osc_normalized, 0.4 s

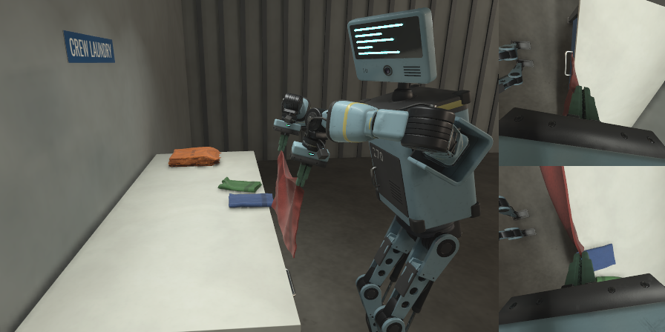R 465 -214 1121, 25 11 -96, 97 1 25, 3. L 467 215 1120, 25 -11 -96, 96 -9 26, 3. Base. Camera 680 1219 1489, -5 -95 -29, -100 6 -2

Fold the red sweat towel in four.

[0.002, -0.001, -0.289, -0.002, 0.020, 0.002, 0.91, 0.003, -0.003, -0.286, -0.004, 0.017, -0.002, 0.99, 0.000, 0.000, 0.000]
